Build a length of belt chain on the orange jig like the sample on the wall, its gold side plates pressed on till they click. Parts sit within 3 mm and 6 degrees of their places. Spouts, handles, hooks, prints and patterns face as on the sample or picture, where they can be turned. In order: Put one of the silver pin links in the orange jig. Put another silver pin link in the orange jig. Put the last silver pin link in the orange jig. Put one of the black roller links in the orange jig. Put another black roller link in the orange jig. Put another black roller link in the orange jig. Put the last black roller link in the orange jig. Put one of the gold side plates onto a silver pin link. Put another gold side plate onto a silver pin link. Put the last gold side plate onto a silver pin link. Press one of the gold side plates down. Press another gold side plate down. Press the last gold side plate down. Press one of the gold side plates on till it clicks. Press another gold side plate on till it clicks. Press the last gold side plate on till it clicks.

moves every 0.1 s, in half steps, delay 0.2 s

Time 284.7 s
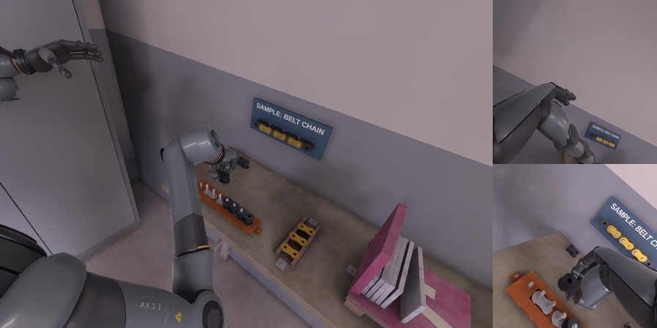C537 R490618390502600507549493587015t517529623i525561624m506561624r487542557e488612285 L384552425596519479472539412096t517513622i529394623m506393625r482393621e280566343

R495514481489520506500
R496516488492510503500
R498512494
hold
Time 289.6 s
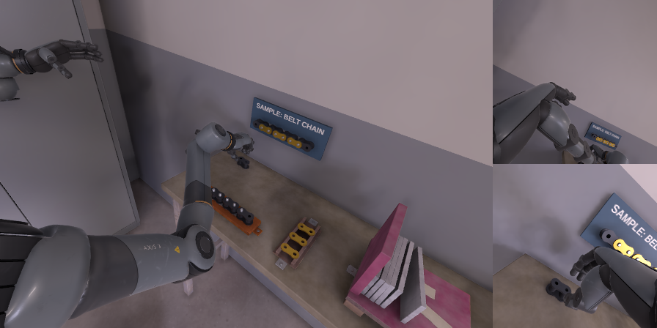C537 R508624433521594528566465567035t516521623i526573625m506573624r487540566e480604314 L384552425596519479473539412096t517513622i529394623m506393625r482393621e280566343

hold
hold
hold
hold
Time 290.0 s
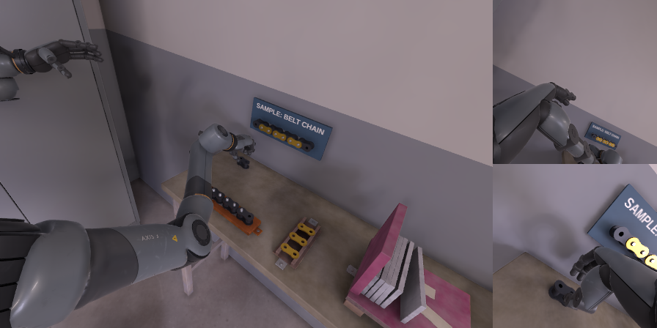C537 R509628436522594526566466567035t516521623i526573625m506573624r487540566e478602317 L384552425596519479472539412096t517513622i529394623m506393625r482393621e280566343

R500500500
R502502503497500502500
R503504508491498507500
R506508511484498512500
R507512509478500517500
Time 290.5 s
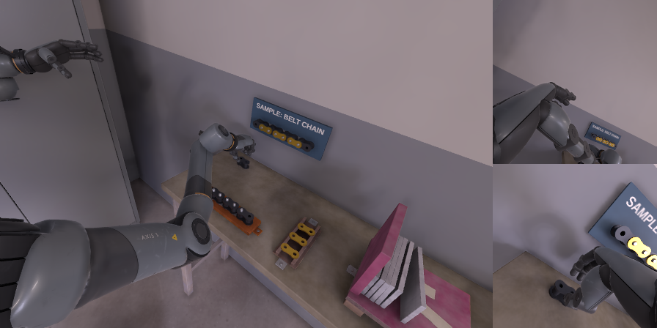C537 R509628436520595525567468567035t516521623i526573625m506573624r487540566e478602318 L384552425596519479472539412096t517513622i529394623m506393625r482393621e280566343

R506514508476502521500
R505514506474500523500
R502516503478500517500
R501518502489500509500
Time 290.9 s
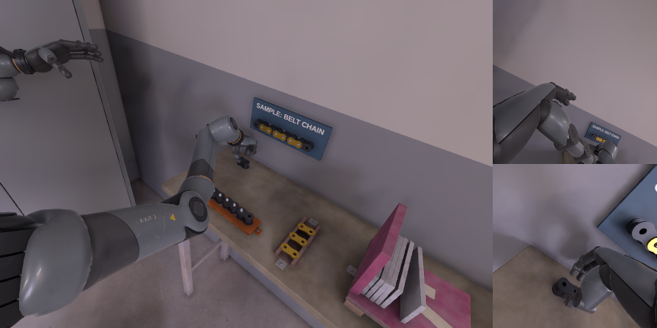C537 R510631438506599509570489571035t516521623i526573625m506573624r487540566e475595326 L384552425596519479473539412096t517513622i529394623m506393625r482393621e280566343

R501518502t500504500i500495500m500495500
R501510502500500500500
Rt500504500i499495500m500495500
Rt500504500i499495500m500495500
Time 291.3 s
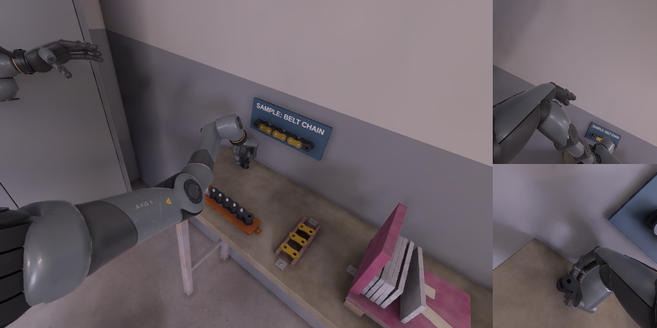C537 R510635438500600501570499572031t516523623i526570625m506570624r487540566e472589332 L384552425596519479472539412096t517513622i529394623m506393625r482393621e280566343

Ri499495500m500495500
Rt500503500i499494500m500495500
R502500499t500499500i500499500m500495500
Rt501502499i500498499m500499499
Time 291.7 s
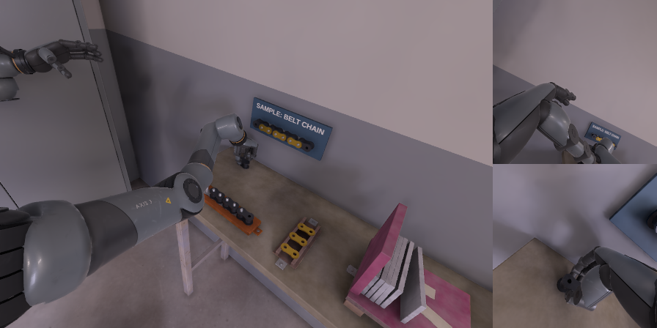C537 R510635438500600501570499572021t516527623i525565625m506564625r487540566e472588332 L384552425596519479472539412096t517513622i529394623m506393625r482393621e280566343

Rt501508499i500497499m500499499r500500498
Rt501513497i500495498m500498498r500500497
Rm500496498
Rt501511497i499493498m500494498r500500497
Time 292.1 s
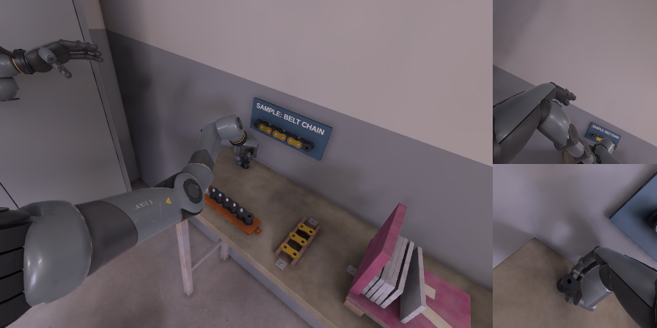C537 R510636438500600501570499572018t517529623i525563625m506563624r487540565e472589332 L384552425596519479472539412096t517513622i529394623m506393625r482393621e280566343

Rt501509498r500500497
R499490498r500500497
R499474498r500500497
R489464486504500499500
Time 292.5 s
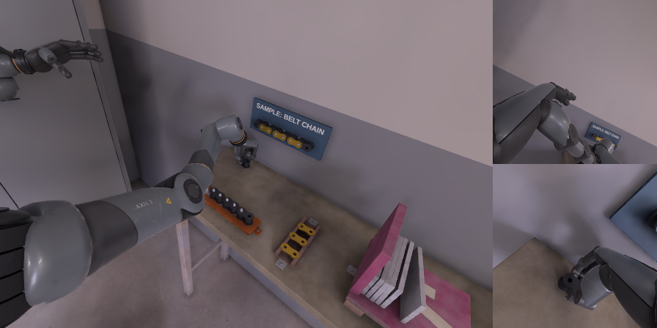C537 R510635438500600501570499572015t516530623i525561624m506561624r487540562e472589332 L384552425596519478472539412096t517513622i529394623m506393625r482393621e280566343

R476462466512498496500r500501497e521560446
R468462443518498494500e519580424
R459458425524500492500e519584407
R451458414527500489500i500496499r500501499
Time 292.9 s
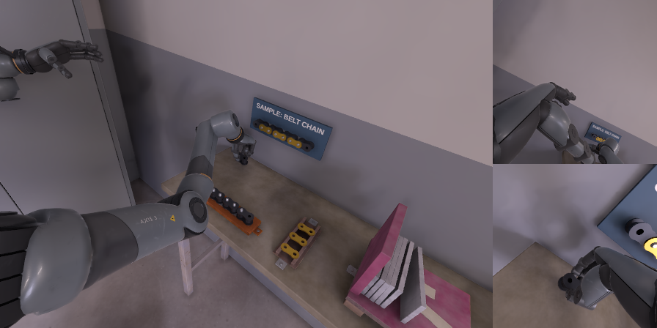C537 R507628434503600507569493572015t516530623i525561624m506561624r487541558e475595326 L384552425596519478472539412096t517513622i529394623m506393625r482393621e280566343

R445462411530498489500
R444464412528498491500
R446472421521498494500
R450482433
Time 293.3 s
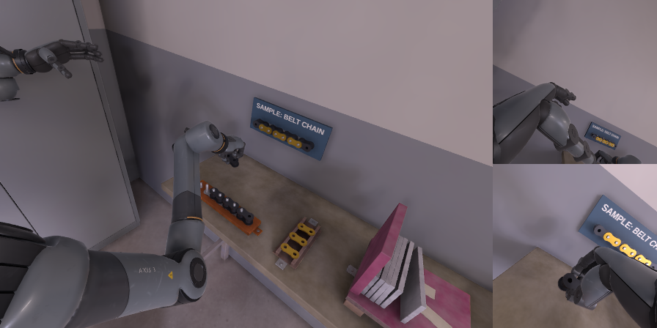C537 R496619416510595528567472569015t516530623i525561624m506561624r487542557e478612304 L384552425596519478472539412096t517513622i529394623m506393625r482393621e280566343

R458492449489498506500
R462500461473498511500e499496511
R465508471465498514500
R469512476464498516500
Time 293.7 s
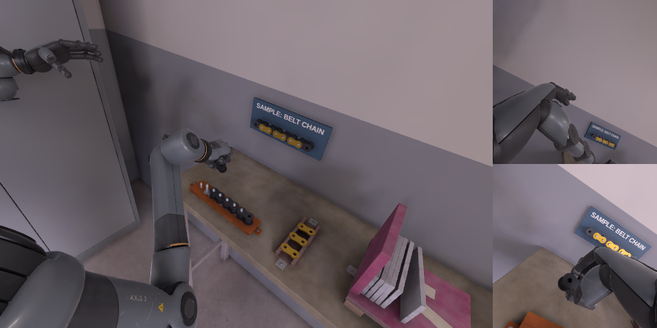C537 R486616402509595529566472569015t516530623i525561624m506561624r487542557e475619291 L384551425596519478472539412096t517513622i529394623m506393625r482393621e280566343

R470514478465496517500e499488534
R472516481468496515500e505486529
R482518486479498509500
R489520493488500504500
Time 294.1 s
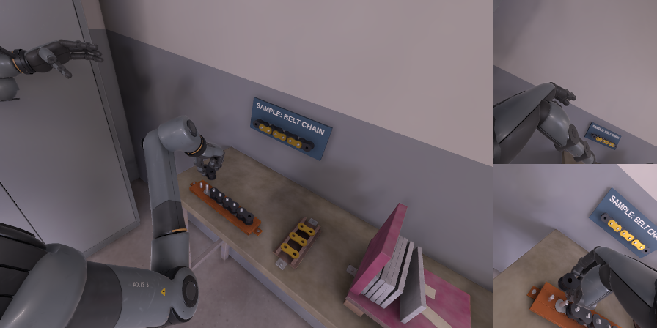C537 R479619396498600504567499575015t516530623i525562624m506561624r487542557e475617297 L384552425596519479473539412096t517513622i529394623m506393625r482393621e280566343

R495512497
hold
hold
R502506499500502503500
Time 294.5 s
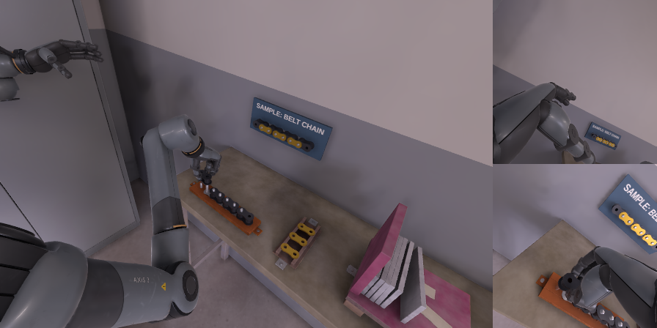C537 R476622394495600495566507575015t516530623i525562624m506561624r487542557e474616299 L384552425596519479472539412096t517513622i529394623m506393625r482393621e280566343

R502512499
R502514499
R502512499
R500512500
R500512500
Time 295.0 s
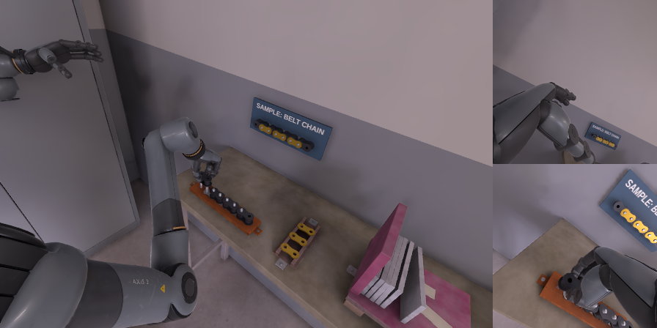C537 R477625394493600495567508574015t516530623i525562624m506561624r487542557e474617298 L384552425596519479472539412096t517513622i529394623m506393625r482393621e280566343

hold
hold
hold
R499510498t501510497i500495499m500496499r500501500
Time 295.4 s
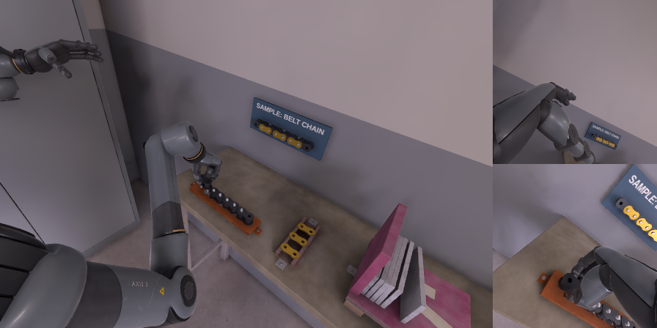C537 R477627394493600495567508574015t516530623i525562624m506561624r487542557e474617297 L384552425596519479472539412096t517513622i529394623m506393625r482393621e280566343

R497522500
R498524501
R500520500t501507498i500495499m500497499
R500514500t500502500i500498500m500499500
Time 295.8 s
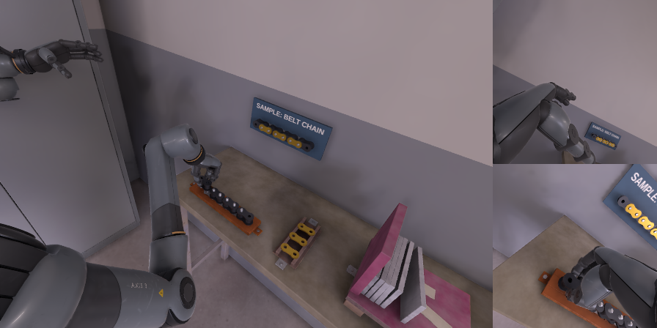C537 R476630394493600495567508574015t516531623i525562624m506562624r486543557e473618296 L384552425596519479472539412096t517513622i529394623m506393625r482393621e280566343

R500506500t500499500i500501500m500501500
Rt500499500i500501500m500501500
Rt500499500i500502500m500502500
Rt500498500i500503500m500503500
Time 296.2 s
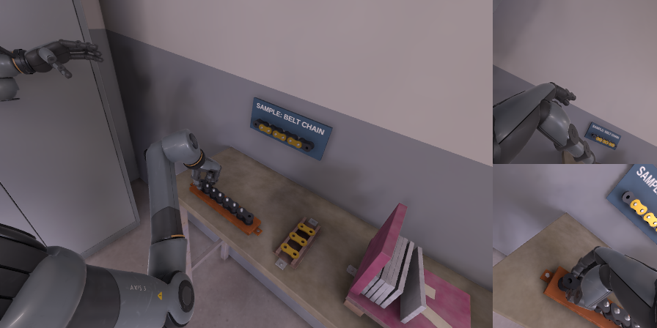C537 R477633394493600495567508574017t516529623i525562625m506562625r486543557e473619295 L384552425596519478472539412096t517513622i529394623m506393625r482393621e280566343

Rt501494500i501507500m500508500r500499501
Rt501493500i501508500m500508500r500499505
Rt501496500r500497507
Rr500498507
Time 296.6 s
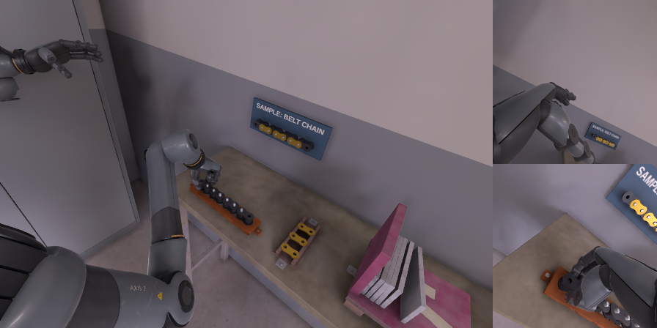C537 R476633394493600495567508574027t516525623i525568625m506568624r487542557e473619295 L384552425596519479472539412096t517513622i529394623m506393625r482393621e280566343

R500498500r500499505
R500484500
R500466500
R499460498
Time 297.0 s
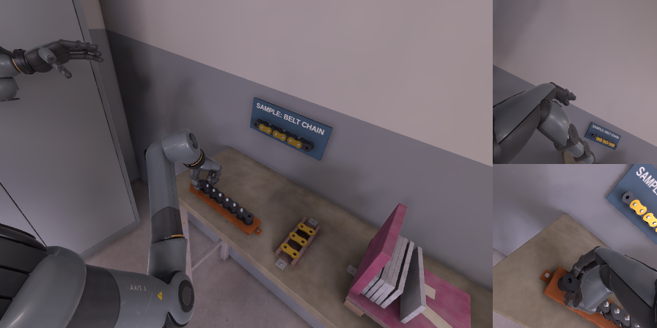C537 R476632394493600495567508574034t517522623i526572625m506572625r487540566e473619295 L384552425596519479472539412096t517513622i529394623m506393625r482393621e280566343

R499464498
R500478500
hold
hold
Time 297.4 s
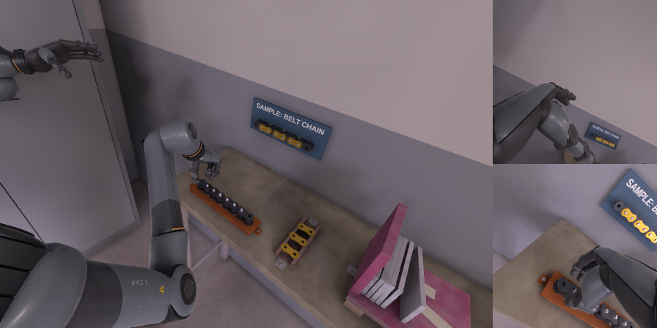C537 R476624394493600495567508574034t517522623i526572625m506572625r487540566e473617299 L384552425596519479472539412096t517513622i529394623m506393625r482393621e280566343

hold
R500498500t500499501
Rt500496501i501505501m500496498
Rt500486502i502516502m500483487
Rt500475500i502524501m500474470
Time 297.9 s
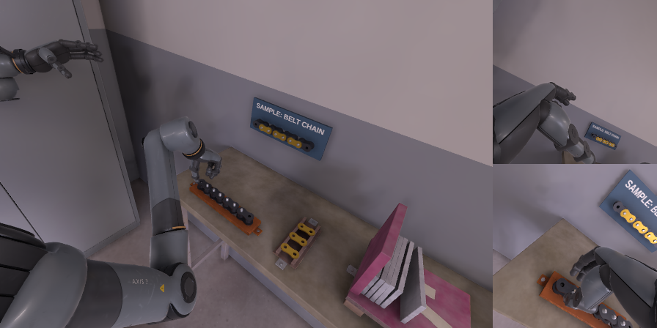C537 R476624394493600495567508574035t517521624i526572625m506572624r487540566e474617299 L384552425596519479472539412096t517513622i529394623m506393625r482393621e280566343

Rt500472498i502526498m500478462
Rt500479497m500490470
Rm500498481
hold
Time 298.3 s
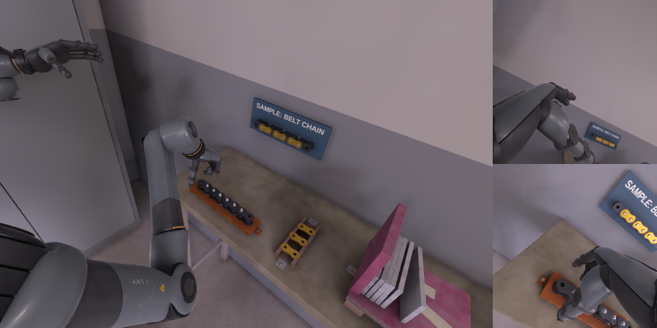C537 R476624394493600495567508574065t517491623i529602625m506544584r487540566e474617299 L384552425596519479472539412096t517513622i529394623m506393625r482393621e280566343

Ri500503499m500500495
Rm500500498
R508498494502500499500t500511502i499496501
R521496481506502495500t500516501i499489501
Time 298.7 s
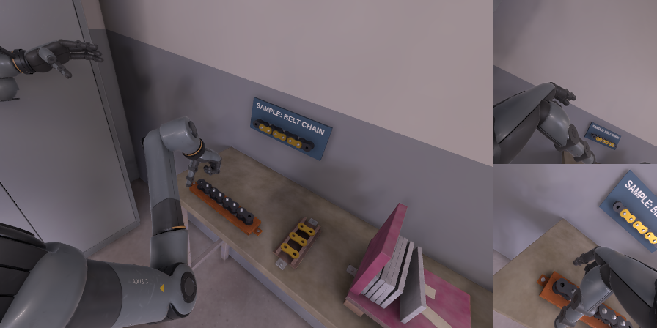C537 R476624394493600495567508574070t517487622i529604624m506544575r487540566e473617299 L384552425596519479472539412096t517513622i529394623m506393625r482393621e280566343

R537492466513504490500t500516497i499489501
R552488449519504485500t500512492i499492499e527510423
R563488441524504482500t500512485i499492493e528508402
R568490437527506479500t500511488i499490489
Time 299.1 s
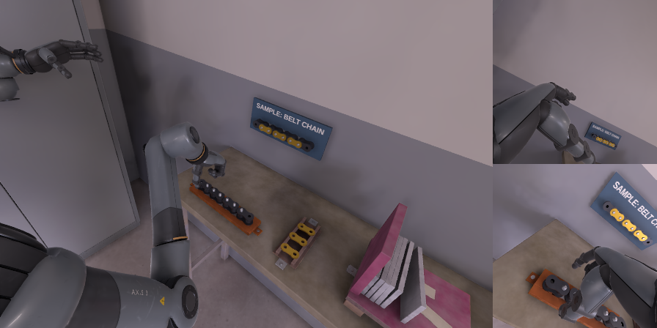C537 R482623389499600502568499573047t517505622i528592626m506544575r487540566e475618293 L384552425596519478472539412096t517513622i529394623m506393625r482393621e280566343

R568492437527506479500t500510492i499489485
R566494438527506479500t500510497i499490489
R564498440525506480500t500506499i499490495
R564500442519506485500t500504500i499491499
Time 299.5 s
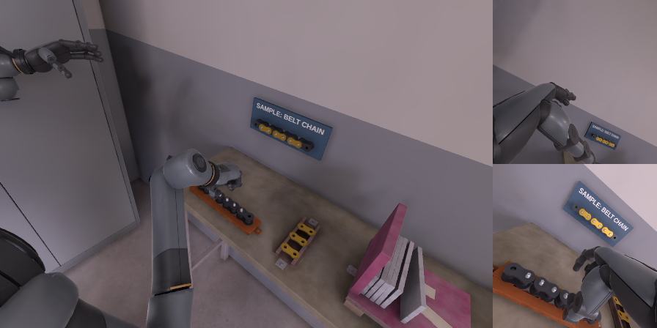C537 R498620376515596522569474568026t517519608i527578612m506544575r487540566e480619270 L384552425596519478472539412096t517513622i529394623m506393625r482393621e280566343

R568502441508506491500i499495500
R574506439496506498500t500501500i500497500e510476441
R580512437488506504500
R579516438488506507500t500497500
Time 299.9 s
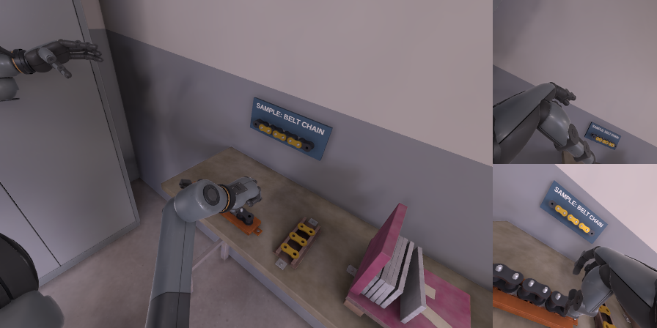C537 R513620363524592531569461561016t517524608i526569609m506544575r487540566e477617250 L384552425596519478472539412096t517513622i529394623m506393625r482393621e280566343

R578522437487506505500t501501499i500496499m500500499r500500499
R578526437487506505500t500499500i500499500m500499500r500500501
R573526441487506505500t500503499i500498499m500500499r500501500
R567526445487506505500t500501500i500502500m500500501r500500501e516474478
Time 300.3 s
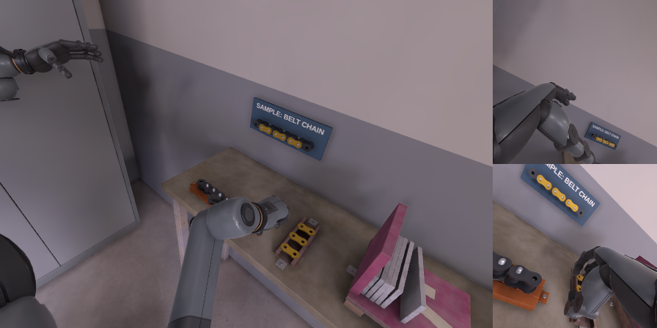C537 R530624349521595521573470562015t518524607i526566609m506544574r487540566e480612240 L384552425596519478472539412096t517513622i529394623m506393625r482393621e280566343

R552526459488504504500
R530524477494502502500
R513518490
R502510496
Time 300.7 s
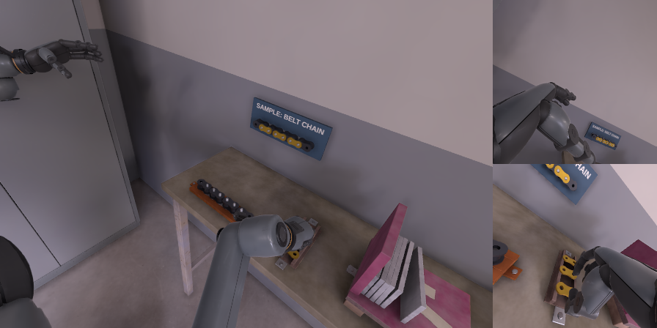C537 R543630338518598512576479562014t518525607i526567609m506544575r487540567e483607235 L384552425596519479472539412096t517513622i529394623m506393625r482393621e280566343

hold
hold
hold
R502504503495500509500
R505510506488500517500
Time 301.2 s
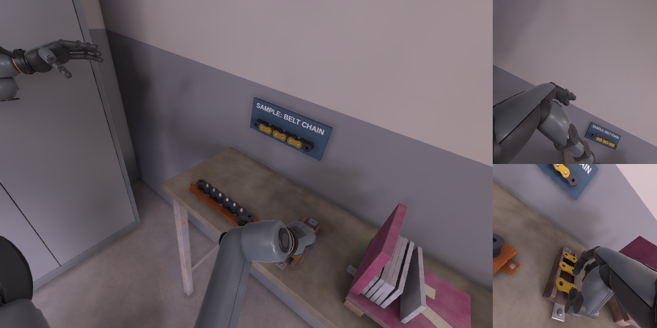C537 R544632338518598512576479562014t518525607i526567609m506544575r487540567e482607235 L384552425596519479472539412096t517513622i529394623m506393625r482393621e280566343

R506514508486498521500
R505516506487498523500
R502516503491500515500
R501516502495500507500t500502500i500498500
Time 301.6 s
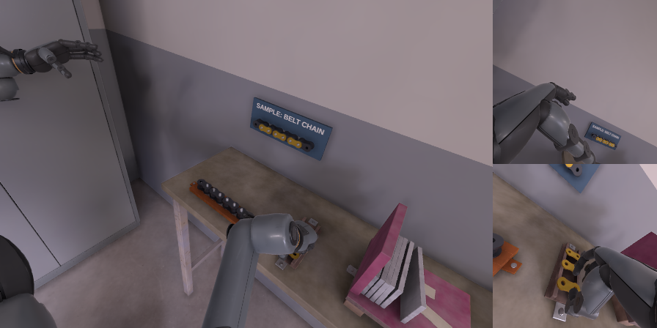C537 R544634339507600505577491563014t518525607i526567609m506544575r487540567e487605238 L384552425596519479473539412096t517513622i529394623m506393625r482393621e280566343

R500512500t500505500i500495500
R500504500
Ri500495500
Ri500495500
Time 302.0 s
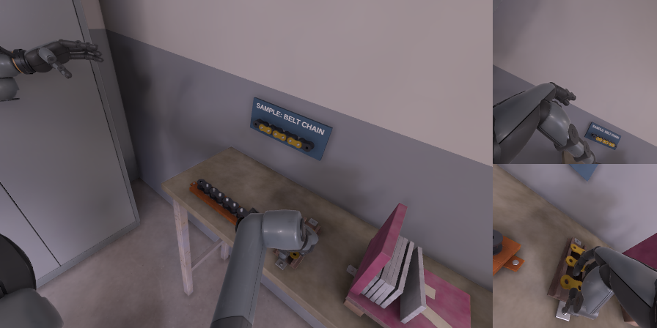C537 R544637339500600500577500564011t518527607i526565609m506544575r487540567e490604241 L384552425596519479472539412096t517513622i529394623m506393625r482393621e280566343

Rt500496500i500495500
Rt500498500i500500499
Rt500502499i500499499m500500498r500500499
Rt500505499i500497499m500500497r500500497
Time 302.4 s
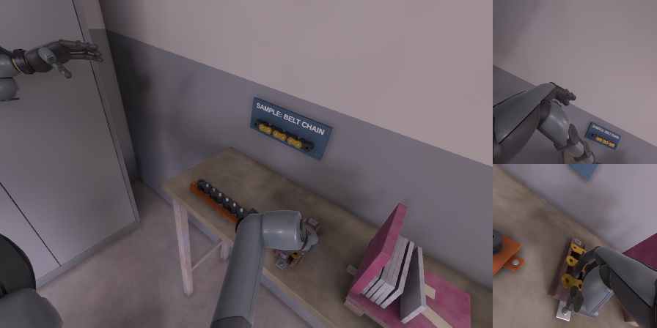C537 R544637339500600500577500564007t517529607i525560609m506544575r487540567e489604241 L384552425596519479472539412096t517513622i529394623m506393625r482393621e280566343

Rm500500497
Rt501505499i500495498m500500497r500500497
R500498500t501506498i500494497m500500497r500500497
R500486500t501507498m500500497r500500497
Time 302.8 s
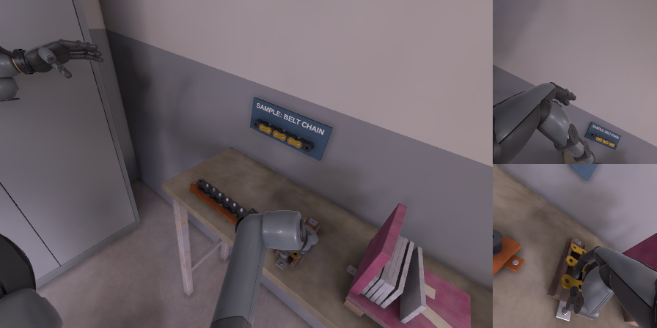C537 R544637339500600500577500564006t517529607i525560609m506544572r487540564e489604241 L384552425596519479472539412096t517513622i529394623m506393625r482393621e280566343

R495470504502500499500m500500497r500500497
R477460516510500490500m500500497r500500497
R458456528516500482500
R447460536521500478500i500493497m500500497r500501498
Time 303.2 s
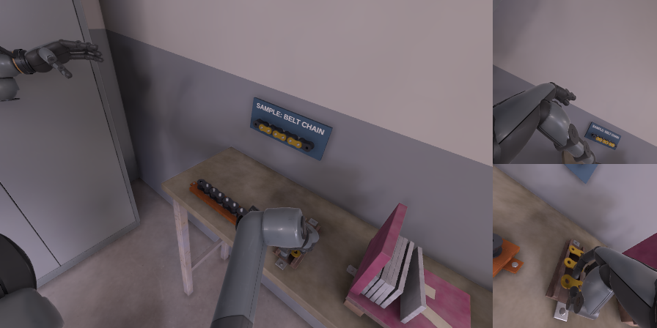C537 R543633340502600502577498564006t517529608i525559609m506544568r487540560e489604241 L384552425596519478472539412096t517513622i529394623m506393625r482393621e280566343

R444464542523500474500
R439472542525500473500e466526499
R439478542523500477500m500501498r500501499
R442486546508498494500
